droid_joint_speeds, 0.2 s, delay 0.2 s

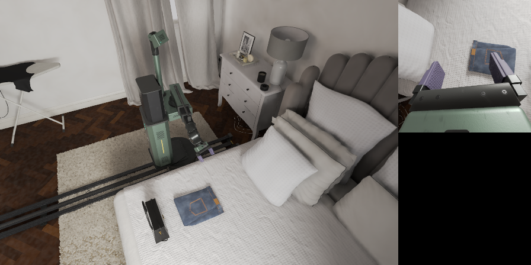R joints 97 76 76 26 -44 -35, 25 -686 433, 21 -75 -62, -96 -28 1, 94. Torso joints 577. Base. Camera -449 -1575 1756, 29 62 -73, 91 -42 0

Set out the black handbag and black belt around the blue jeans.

[-0.41, -0.065, -0.065, -0.12, -0.02, 0.15, 0.00, 0.000, 0.000, 0.000, 0.00]
